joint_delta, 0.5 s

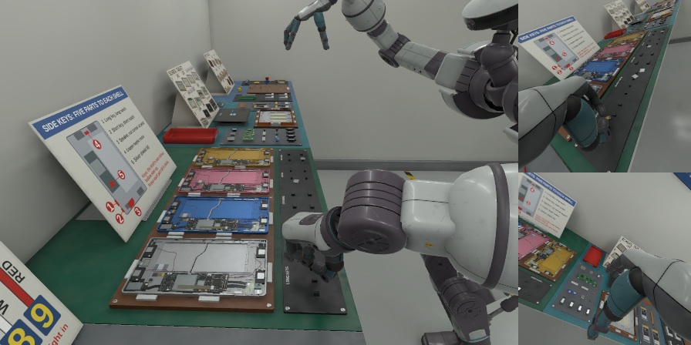R joints 141 75 -65 111 86 -95 35, 648 -418 360, 0 0 -100, 100 0 0, 119, tips 21 -14 152, 30 130 154, 6 130 155. L joints 126 87 -95 105 117 -51 -29, 649 458 20, -6 -19 -98, -78 63 -7, 0, tips 24 -45 133, 28 -68 136, 9 -55 82. Torso joints 274. Base. Camera 693 970 444, 9 -91 -41, -100 -10 -1

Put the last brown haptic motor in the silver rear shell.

R501500500500500500500500 L539403472414381566728500t500497499i500502499m500500503 B500500500
